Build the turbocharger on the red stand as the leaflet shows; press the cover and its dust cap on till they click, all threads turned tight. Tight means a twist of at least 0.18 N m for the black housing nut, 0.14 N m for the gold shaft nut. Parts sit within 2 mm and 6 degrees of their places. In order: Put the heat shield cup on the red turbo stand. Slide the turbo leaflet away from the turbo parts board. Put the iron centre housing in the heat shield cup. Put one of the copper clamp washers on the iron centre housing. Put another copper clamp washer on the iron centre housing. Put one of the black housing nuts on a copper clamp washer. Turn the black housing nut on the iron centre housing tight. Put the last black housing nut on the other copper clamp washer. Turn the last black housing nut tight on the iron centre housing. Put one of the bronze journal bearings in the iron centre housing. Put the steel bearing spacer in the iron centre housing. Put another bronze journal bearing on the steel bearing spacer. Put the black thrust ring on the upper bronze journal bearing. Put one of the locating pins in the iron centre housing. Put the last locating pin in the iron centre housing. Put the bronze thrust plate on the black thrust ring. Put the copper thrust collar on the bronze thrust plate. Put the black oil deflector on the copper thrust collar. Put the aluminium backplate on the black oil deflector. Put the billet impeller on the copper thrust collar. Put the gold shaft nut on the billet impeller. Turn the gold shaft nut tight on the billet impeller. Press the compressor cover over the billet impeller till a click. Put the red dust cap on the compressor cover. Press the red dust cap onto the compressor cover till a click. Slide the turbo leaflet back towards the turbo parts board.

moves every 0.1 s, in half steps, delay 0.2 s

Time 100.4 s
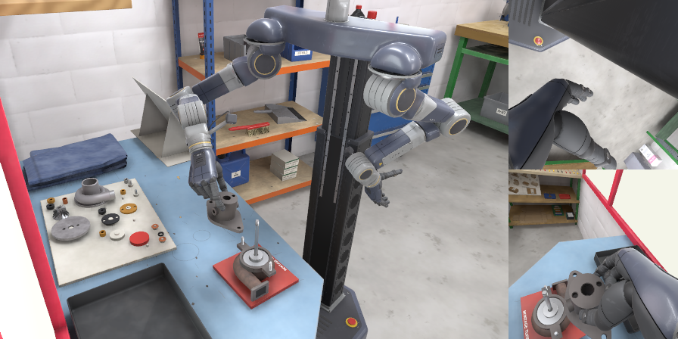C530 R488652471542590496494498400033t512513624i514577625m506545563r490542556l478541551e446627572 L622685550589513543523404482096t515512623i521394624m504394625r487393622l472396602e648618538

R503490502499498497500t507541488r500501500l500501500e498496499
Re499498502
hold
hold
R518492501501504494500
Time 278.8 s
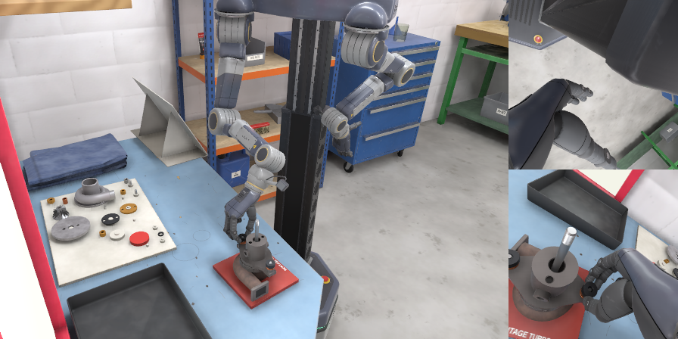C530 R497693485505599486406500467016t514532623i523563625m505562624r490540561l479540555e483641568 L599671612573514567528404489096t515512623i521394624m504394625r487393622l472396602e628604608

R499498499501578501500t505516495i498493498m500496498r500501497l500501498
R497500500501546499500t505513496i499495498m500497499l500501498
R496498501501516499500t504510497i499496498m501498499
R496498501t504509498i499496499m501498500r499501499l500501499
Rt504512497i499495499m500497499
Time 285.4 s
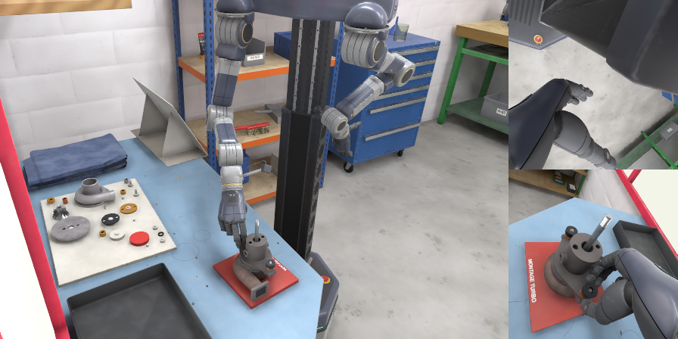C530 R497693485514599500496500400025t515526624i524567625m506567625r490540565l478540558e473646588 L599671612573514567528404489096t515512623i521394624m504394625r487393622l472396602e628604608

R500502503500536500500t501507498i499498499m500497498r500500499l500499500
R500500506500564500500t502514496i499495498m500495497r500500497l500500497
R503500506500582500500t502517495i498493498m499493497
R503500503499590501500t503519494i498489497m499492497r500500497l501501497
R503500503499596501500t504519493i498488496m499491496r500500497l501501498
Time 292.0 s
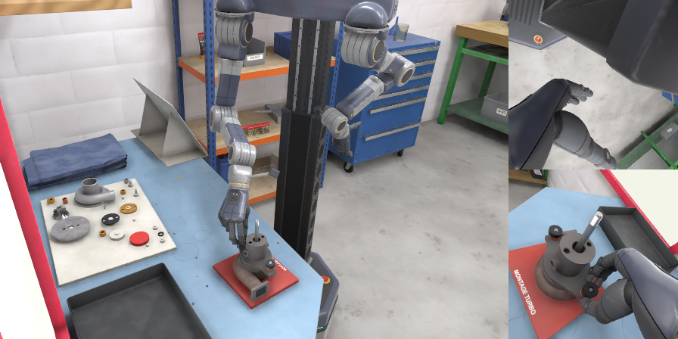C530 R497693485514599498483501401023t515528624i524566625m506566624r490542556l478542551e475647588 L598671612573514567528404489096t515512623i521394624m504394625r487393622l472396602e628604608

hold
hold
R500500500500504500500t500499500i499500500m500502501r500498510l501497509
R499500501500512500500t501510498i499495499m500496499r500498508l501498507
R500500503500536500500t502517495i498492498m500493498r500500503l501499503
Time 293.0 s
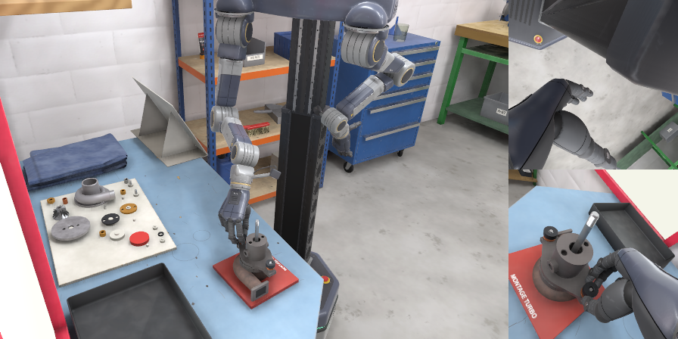C530 R497693485513599493447501415017t515532623i524564625m506565625r490540561l479539555e479646585 L598671612573514567528404489096t515512623i521394624m504394625r487393622l472396602e628604608

R499498501500610500500t504527489i498485495r500501497l500501498
R499498501500610500500t503525491i498487496m500488496l500501498
R499498501501602501500t503524491i498488496m500490496l500501498
R499498501500590500500t504522492i498491497m500492497r500501499
R499498501500560500500t504518495i498493498m500494498l500501499
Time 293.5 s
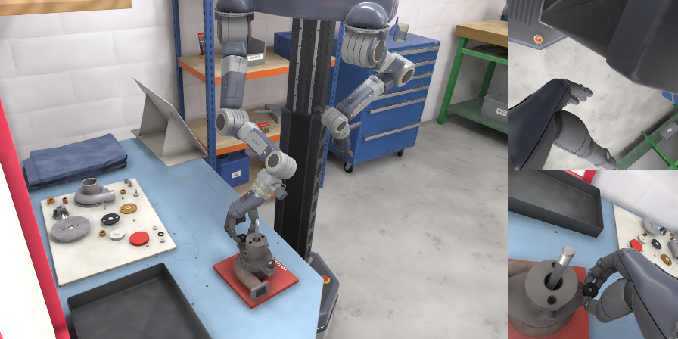C530 R497693485500599485400500499016t514531624i524562625m506563624r490542557l478541552e491636560 L599671612573514567528404489096t515512623i521394624m504394625r487393622l472396602e628604608

R497498503501526499500t504514496i498494498m500495498r500501499
Rt503510498i499496499m501497499
Rt503509498
Rt502509498i499496499
R497498503500498500500t501505499i499498500m500499500
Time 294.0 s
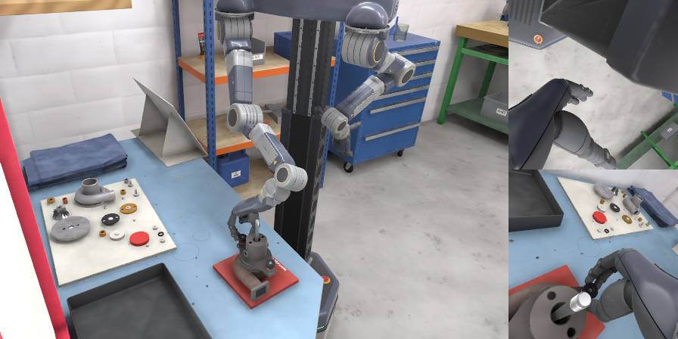C530 R497693485494599486406500535018t515530624i524563625m506563625r490543556l478542551e496630553 L599671612573514567528404489096t515512623i521394624m504394625r487393622l472396602e628604608

R497500503500494500500t500501500i499500500m499500500
R496500501500474500500t500499500i500502500m499501500
R496500501500444500500t500498500i500503500m500503500
R496500504499418499500
R496500504499402499500i500501500m500501500
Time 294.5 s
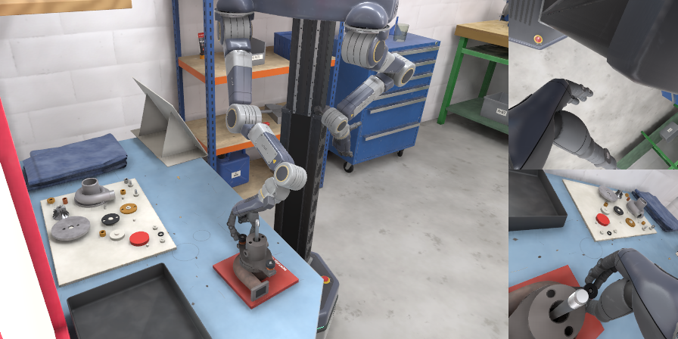C530 R497693485496599486402499520022t515528625i523564625m505564625r490543556l478542551e492635558 L599671612573514567528404489096t515512623i521394624m504394625r487393622l472396602e628604608

R497500503500392500500t500500499
R499500501500390500500
R499498499499396499500
R499498496497406500500r500499502l500499501
R499498496497414500500i500501500m500501500
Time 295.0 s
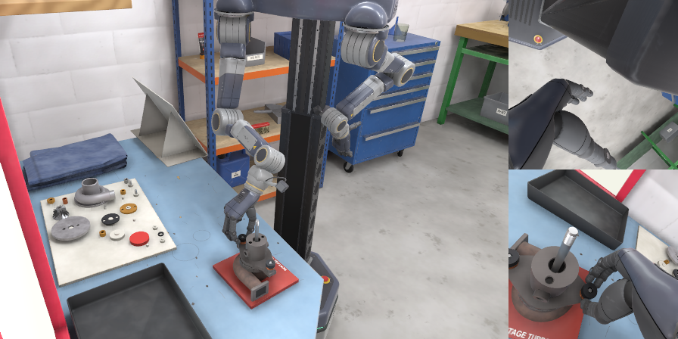C530 R497693485510599491427501431024t515527624i524566625m506566625r490543556l478542551e479646583 L598671612573514567528404489096t515512623i521394624m504394625r487393622l472396602e628604608

R499498499500418500500r500499505l501498505
R499498499500426500500m501501500l501499504
R499498499497456500500i500501500r500499507l501498504
Rl501499503
R500500500500498500500r500498503
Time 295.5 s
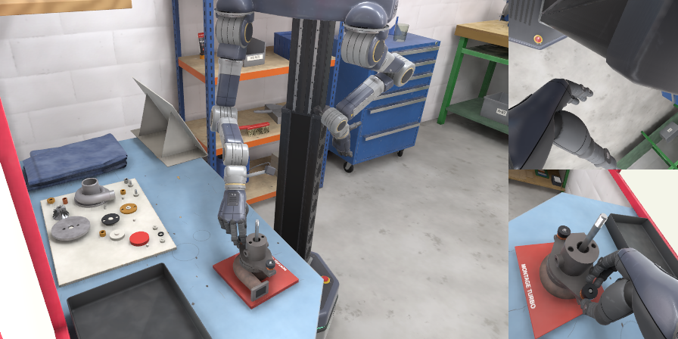C530 R497693485515599499494500400026t515526624i524567625m506567625r490541561l478540555e476647588 L598671612573514567528404489096t515512623i521394624m504394625r487393622l472396602e628604608

Rr500500502l500500502
R499500501r500500501
Rt500499500i500496500m500496500r500500501l500500502
R499500501500502500500t500504500i500498500m500498500
R500500503500510500500t501516496i499492498m499493498r500500498l500501499
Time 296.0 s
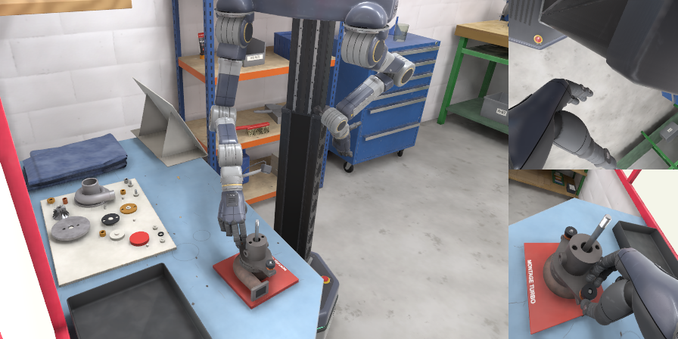C530 R497693485515599499496500400026t515526624i524567625m507566625r490540566l478539559e476647588 L598671612573514567528404489096t515512623i521394624m504394625r487393622l472396602e628604608

R501500504500538500500t503530490i498487496m499488495r500500497l501500497
R503500503500566500500t505536485i498483494m499485493r500500497l501501497
R501498501500582500500t505529488i498485495m500488495r500500497l501501497
R501500501500590500500t505528489m500487495r500500497
R503500500499598501500t504524491i498486496m500489496r500500497l500500498
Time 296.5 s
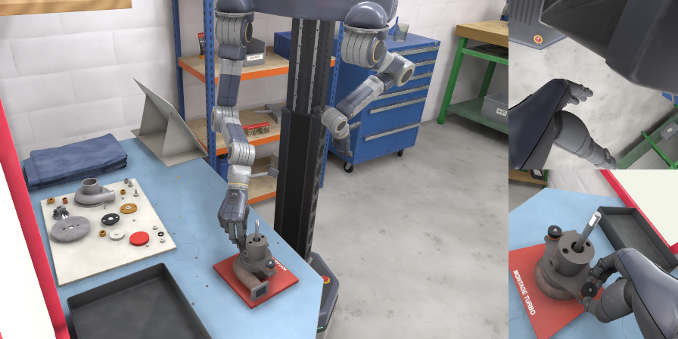C530 R497693485513599494454501411016t514532623i524563625m506562624r490540562l479540556e479647588 L598671613573514567527404489096t515512623i521394624m504394625r487393622l472396602e628604608

R503500500499606501500t504521493i498489497m499491497r500500497l500500498
R503500500499610501500t504516495i499492498m499494498l500500498
R501500499501612501500t503512496i499494498m500496498r500501497l500501498
R501500499501604501500t503508498i499496499m500498499l500501498
R500500500500590500500t503506499i499498499m500499500
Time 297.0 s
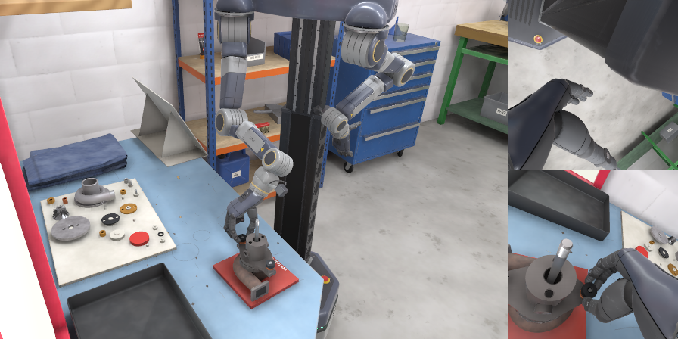C530 R497693485502599485401500489017t514530624i524563625m506562624r490540558l479540553e488640566 L599671613573514567528404489096t515512623i521394624m504394625r487393622l472396602e628604608

R500498500500560500500t504508498i499497499r499501499l500501499
R499498501500526500500t504511497i499496499m500497499
Rt504512497i499494498m500496498r499501499
Rt503513497i499493498m500495498r500502499
Rr500501499
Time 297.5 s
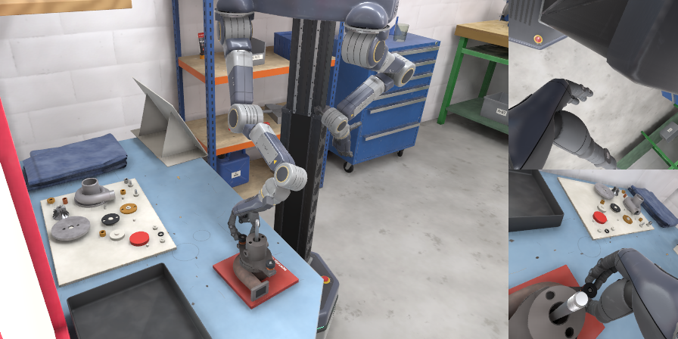C530 R497693485495599486406500535018t514530624i523564625m506562624r490542556l478542551e496631554 L599671612573514567528404489096t515512623i521394624m504394625r487393622l472396602e628604608

R497500500500498500500t501506498i500497499m500498499
R497500500500494500500t500500499i500501500m500501500r500499501
R496500501500474500500t500498500i500502500m500502500
R496500501500446500500t500498500i500503500m500503500
R496500501500420500500
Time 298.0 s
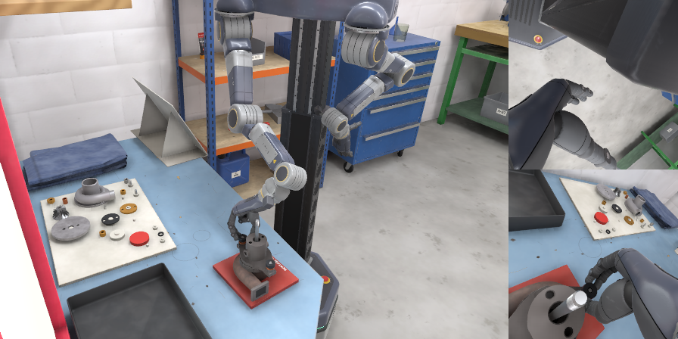C530 R497693485496599486403500526021t514528624i523564625m506563624r490542557l478542551e495633556 L599671612573514567528404489096t515512623i521394624m504394625r487393622l472396602e628604608

R496500501500400500500i500501500
R497498503500392500500
R497498503500390500500
R497498500500396500500
R497498497497406500500i500501500m500502500r500500503l501498502
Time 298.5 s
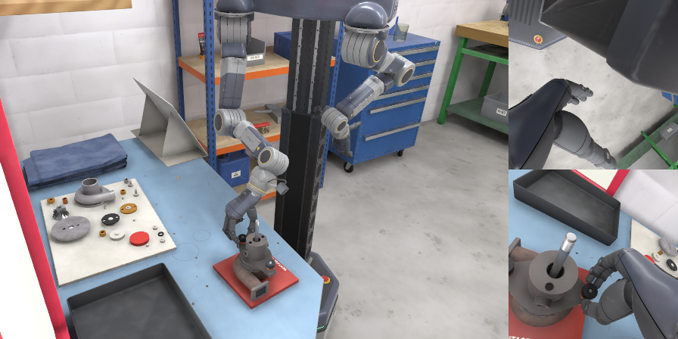C530 R497693485509599489421501439024t514527624i523566625m506565624r490542557l478542551e481645580 L598671612573514567528404489096t515512623i521394624m504394625r487393622l472396602e628604608

R499500496497414500500l501498503
R497500497500420500500r500500503l501498503e481502515
R499498499500428500500t500499501m500501501r500500503l500499504
R499498499497454500500r500500503
Rr500500503l500500503
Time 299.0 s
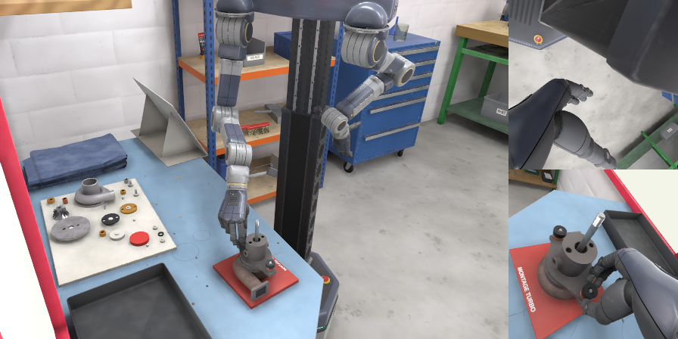C530 R497693485514599499489500401026t514527624i523567625m506567624r490541561l479539555e477647588 L598671612573514567528404489096t515512623i521394624m504394625r487393622l472396602e628604608

R499500501t501500500l500500503
Rr500500502
Rt501505500i500497500m500496500r500499503
R499500501501504501500i500496500
R500500503503512500500t500504500m500496500
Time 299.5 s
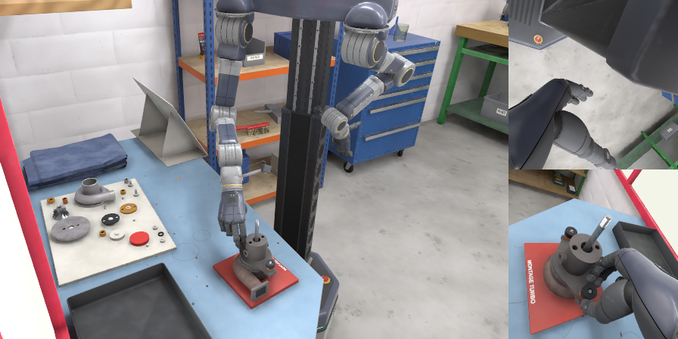C530 R497693485515599499497499400025t515527625i523567625m506567625r490541565l478539559e476647588 L599671612573514567528404489096t515512623i521394624m504394625r487393622l472396602e628604608

R500500503501536499500t500504499i500501500m500499499
R501500504500564500500t501510497i500498499m500497498r500500498l501500498
R503500503499584501500t502515495i499495498m500495497r500500497e527500491
R503500503499594501500t503516495i499494498l501501497
R504500502499600501500t503517494i499493498m500494498r500500497
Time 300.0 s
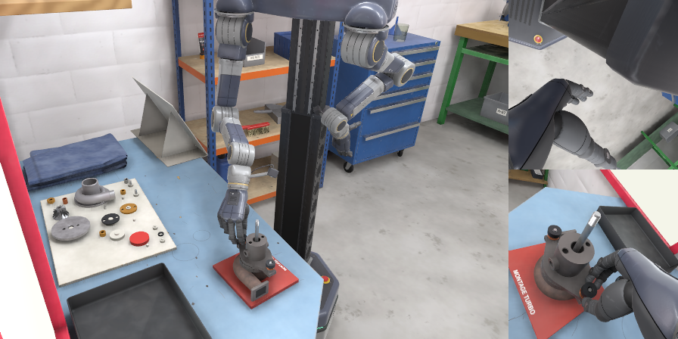C530 R497693485513599494454501411018t514531624i524565625m506563624r490540564l479539558e480647588 L598671612573514567527404489096t515512623i521394624m504394625r487393622l472396602e628604608

R501500499499606501500t504519493i499491497m500492497r500500497l501500498
R501498499500610500500t504520493i499490497r500500497l500500498
R501498499500612500500r500500497l500500498
R500498497501602501500i498492498l500500498
R499498499501588501500t505519493i498493498m499494497r500501497l500501498
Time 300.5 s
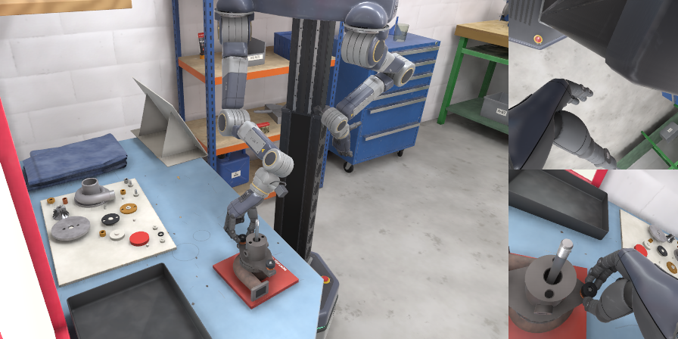C530 R497693485501599485400500492016t513531624i524563624m506562624r490540560l479540554e490640566 L599671612573514567528404489096t515512623i521394624m504394625r487393622l472396602e628604608

R497498500500558500500t506518494i499494498m499494498l500501498
Rt506517494m500495498
Rt505516495r499501498l500501499
Rl500501499
Rt504515495i499494498
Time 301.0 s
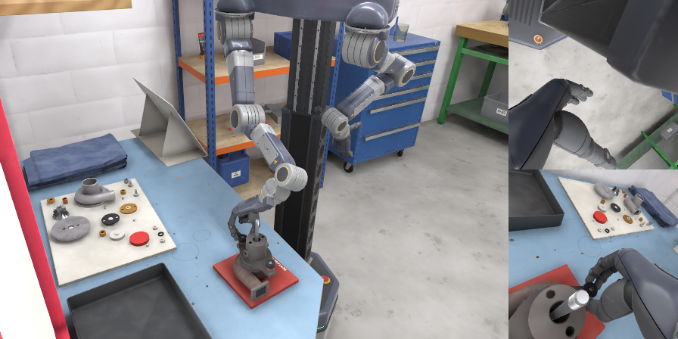C530 R498693485495599486406500534017t513531624i524564624m506562624r490541557l478541552e498631554 L599671612573514567528404489096t515512623i521394624m504394625r487393622l472396602e628604608

Rt502507498i499497499m500498499r501500500
R496498501500494500500t500499500i500501500m500501500r501499501l500499501
R494498500500470500500t500498500i500502500m500502500
R494498500500442500500i500502500m500502500
R494500503500418500500
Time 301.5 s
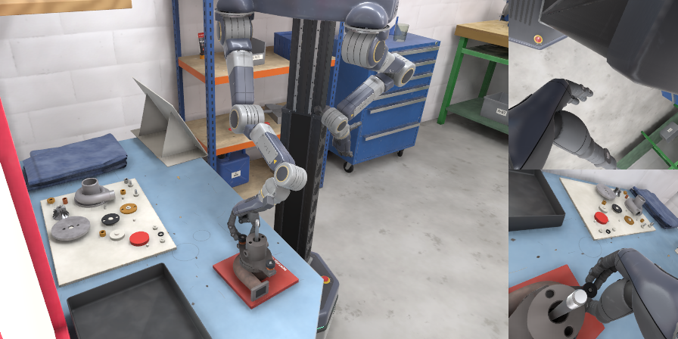C530 R497693485496599485403500525020t513529624i523565624m506563624r491541557l478541552e496633557 L599671612573514567528404489096t515512623i521394624m504394625r487393622l472396602e628604608

R496500504500400500500i500499500
R497500503500392500500
R496500501500390500500
R497498500500398500500t500502499
R499498499500410500500t500501500
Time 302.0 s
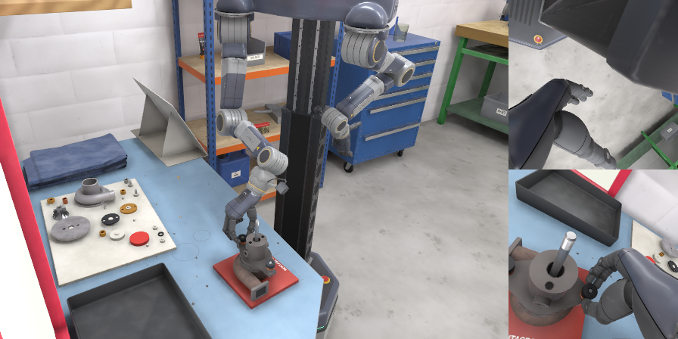C530 R497693485509599489422500437022t514528624i523565624m506564624r491541557l478541552e483646581 L598671612573514567528404489096t515512623i521394624m504394625r487393622l472396602e628604608

R499500496499416499500
R499500496499420499500i500498500
R497498497497428500500t500502500i500499500
R499498499497456500500t500501500
R499500501499484501500
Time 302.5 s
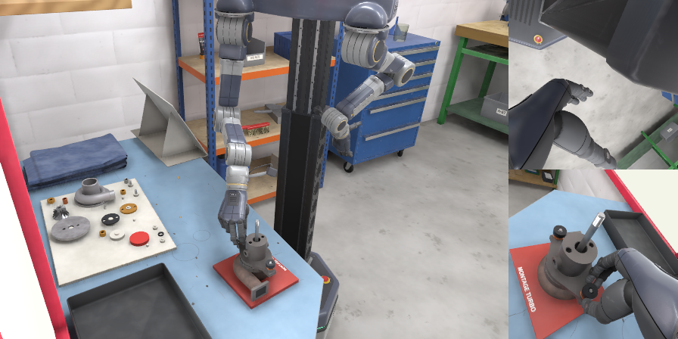C530 R497693485515599499489500401022t514528624i524565625m506565624r491541557l478541552e479647589 L599671612573514567528404489096t515512623i521394624m504394625r487393622l472396602e628604608

R499500501t499502499
hold
Rt501500500i500503501m500499501r499499509l501498508
R499500501501504499500t503513497i499496499m500496499r499500508l501499507
R499500501501512499500t504527491i498489497m499490496r499501503l501500503
